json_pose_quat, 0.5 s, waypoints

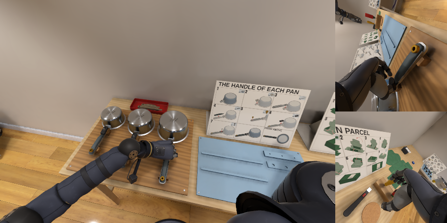R -13 -874 1048, 0 0 -100, -17 -99 0, 72, tips 15 3 124, 21 90 125, 4 90 125, -12 91 122, -27 89 109. L 414 -156 841, 44 -36 -82, 56 83 -6, 0, tips 18 -37 107, 19 -56 108, 6 -43 74, -10 -40 66, -21 -39 60. Base. Head -23 46. Camera 124 -31 1435, 64 -27 -72, -39 -92 0
{"right": {"position": [-0.013, -0.874, 1.048], "rotation": [0.001, -0.996, 0.086, 0.000], "gripper": 0.072, "thumb": [0.015, 0.003, 0.124], "index": [0.021, 0.090, 0.125], "middle": [0.004, 0.090, 0.125], "ring": [-0.012, 0.091, 0.122], "little": [-0.027, 0.089, 0.109]}, "left": {"position": [0.414, -0.156, 0.841], "rotation": [0.277, 0.272, 0.914, -0.117], "gripper": 0.000, "thumb": [0.018, -0.037, 0.107], "index": [0.019, -0.056, 0.108], "middle": [0.006, -0.043, 0.074], "ring": [-0.010, -0.040, 0.066], "little": [-0.021, -0.039, 0.060]}, "base": [0.000, 0.000, 0.000], "head": [-0.400, 0.799]}

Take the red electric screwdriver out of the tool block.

{"right": {"position": [-0.118, -0.906, 1.038], "rotation": [-0.002, -0.967, 0.256, 0.000], "little": [-0.027, 0.093, 0.108]}, "left": {"position": [0.415, -0.156, 0.841], "index": [0.018, -0.057, 0.108], "ring": [-0.010, -0.041, 0.066], "little": [-0.021, -0.040, 0.059]}, "base": [0.000, 0.000, -0.001], "head": [-0.402, 0.798]}
